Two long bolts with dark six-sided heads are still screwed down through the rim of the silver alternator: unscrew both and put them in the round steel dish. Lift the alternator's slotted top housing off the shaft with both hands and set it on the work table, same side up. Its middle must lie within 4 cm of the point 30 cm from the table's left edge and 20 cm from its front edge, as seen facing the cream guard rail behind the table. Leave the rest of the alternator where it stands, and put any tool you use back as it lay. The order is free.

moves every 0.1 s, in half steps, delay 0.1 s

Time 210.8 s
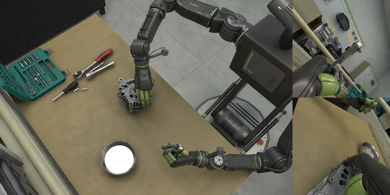C562 R500781411499600508520508402096t515482619i521600626m505613624r488622612l472613596e525727497 L513753335428480566562525575000t521435606i521457563m505460564r490462559l478463556e634790328

R492502519504464501500
R492502519504464501500
R490502518504462501500
R489502517504464501500
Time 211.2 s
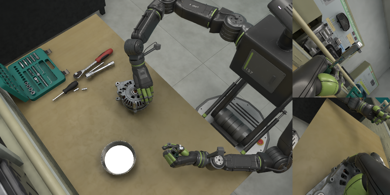C562 R498780414496600507546508412096t515482619i520600626m505613624r488622612l472613596e523727494 L513753335428480566562525575000t521435606i521457563m505460564r490462559l478463556e634790328

R489502517504466501500
R490502515504470501500
R490502512506472502500
R491502511505474504500t498507502i502491502r499497501l501498502
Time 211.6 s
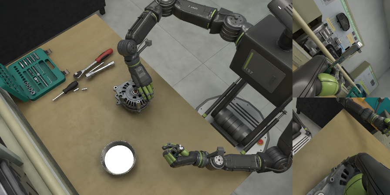C562 R496780416495600506566507425096t515482619i520600626m504613624r488622612l472613596e521728490 L513753335428480566562525575000t521435606i521457563m505460564r490462559l478463556e634790328

R491502511503478503500
R494502508504484501500
R495502506506490502500r499499501l500498502
R496502505505494504500
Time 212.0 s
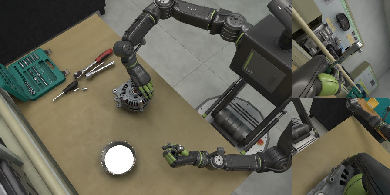C562 R495780417495600505575507434096t515482619i521600626m504612624r488622612l472613596e520728488 L513753335428480566562525575000t521435606i521457563m505460564r490462559l478463556e634790328

hold
R499502504503500503500t498506502r499497501l500496503
Rl500490507
Rt498508502i502491502
Rt498520505i502485503m499486502
R499504502t499530506i501480503m499483502r499497501
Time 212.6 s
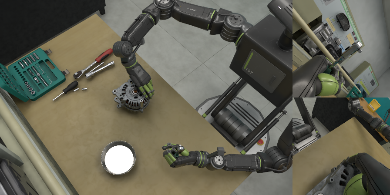C562 R495780417494600504576507435096t515481619i521599626m504612624r488621612l472611598e520728488 L513753335428480566562525575000t521435606i521457563m505460564r490462559l478463556e634790328

Ri501479503
Rt499533505i501477502m498481501l499493505
Rr500499501
hold
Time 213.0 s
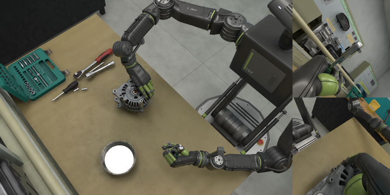C562 R495780417494600504576507435096t515483620i521598626m505611624r487621612l472610598e520728488 L513753335428480566562525575000t521435606i521457563m505460564r490462559l478463556e634790328

Rt496525505i501485502m499493502r499495504l498498501
Rt491511503i500495500m499484502r499490506l500491506
Rt493516503i500483502r499485505
Rt495525505l500492505
Rt496532507i501485502r499488504l501494504
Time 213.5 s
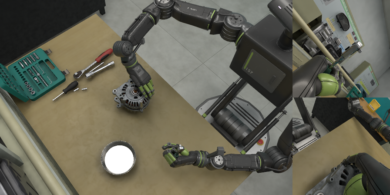C562 R495780417494600504576507435096t514481620i521598626m505610624r487619614l471609600e520728488 L513753335428480566562525575000t521435606i521457563m505460564r490462559l478463556e634790328

Rt495532507
Ri501487502r499490504l501496503
hold
hold
Rl501495503
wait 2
R499508502 L486500511480504502500
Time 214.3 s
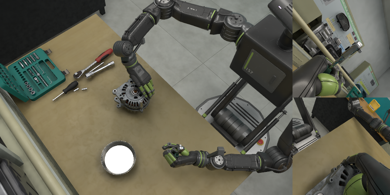C562 R495780417494600504576507435096t514480620i521598626m505610624r487618614l472608600e520728488 L513753335428480566562525575000t521435606i521457563m505460564r490462559l478463556e634790328

L471500523460510501500
L466500529452512502500
L469502526450510501500
L467502527450510501500
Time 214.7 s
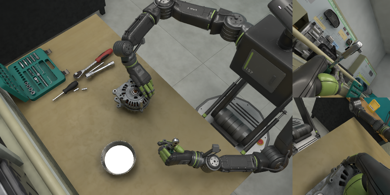C562 R495780417494600504576507435096t514480620i521597626m505610624r487618614l472608600e520728488 L507754341433498574566545561000t521435606i521457563m505460564r490462559l478463556e626786328

L467500527452510502500
L466502529453510500500
L467502527453510500500e460452483
L468500530450510501500
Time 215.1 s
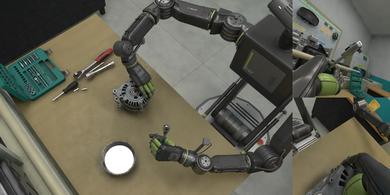C562 R495780417494600504576507435096t514480620i521597626m505610624r487618614l472608600e520728488 L500756347439524575569563536000t521435606i521457563m505460564r490462559l478463556e617777325

L468500530452510502500
L468502530452510502500i500503501r500501500
L468502530452510502500i499504500l499498496
L468502530452510499500i499505499
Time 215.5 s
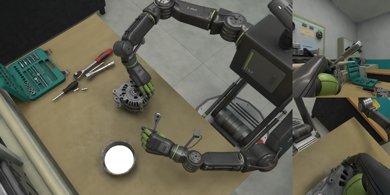C562 R495780417494600504576507435096t514480620i521597626m505610624r487618614l472608600e520728488 L493758353444549567570572506000t521435606i521457563m505460564r490463559l478463556e607767326

L466502532452510499500r501499499l499498495
L468502533452512502500i498505499e457438514
L468506536452512502500r500498498l500498496e459434516
Re498494496 L467518543452510502500e460438524
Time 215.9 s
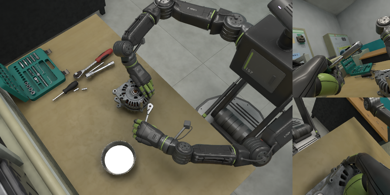C562 R495780417494600504576507435096t514480620i521597626m505610624r487618614l472608600e520728488 L485760360449570550568569474000t521435606i521457563m505460564r491463559l478464555e598754329

L467532553453510500500e461444538
L467550563455510502500i499503501r499500500l500496500e459452554
L469558563458510501500i499504500e462460565
L483538540473506501500i499505499r499499500l500496500
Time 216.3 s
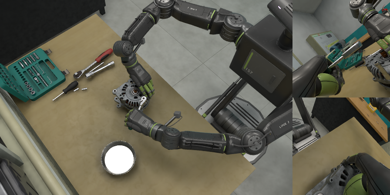C562 R495780417494600504576507435096t514480620i521598626m505610624r487618614l472608600e520727488 L478769371451583528564556447000t521435606i521457563m505460564r490463559l478464556e589744340

hold
R499508502 L503498497l501497497
Li498505499r500499498l501498495
L502498501498498499500
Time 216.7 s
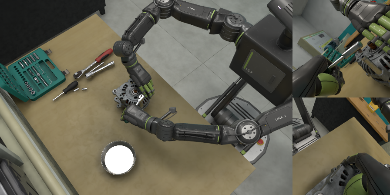C562 R495780417494600504576507435096t513480620i521597626m505610624r487618614l472608600e520727488 L476772374451584522563552442000t521435606i521457563m505460564r490462560l478462557e588743341

L503504497498496493500
L503508490499494489500i500502501r501500500l499499498
L505506491499496492500i499503500l498499497
L505502497i499505500l497499496e497490497
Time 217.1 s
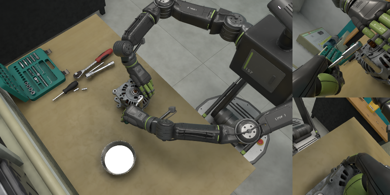C562 R495780417494600504576507435096t513480620i521597626m505610624r487618614l472608600e520727488 L477774372455587519567548443000t521434606i521456563m505460564r490463559l478464556e588742342

Li498505499r500500499
Lr499499498l499498496
L503498500l501497496
hold
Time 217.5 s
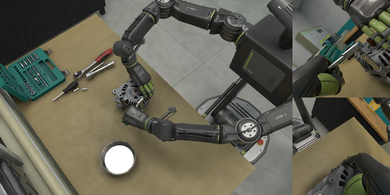C562 R495780417494600504576507435096t513480620i521597626m505610624r487618614l472608600e520727488 L477775372455587519567547443000t521435606i521457563m505460564r490463559l477464555e588741341

L501498498
hold
hold
L500498503504502501500
L500500503506504502500
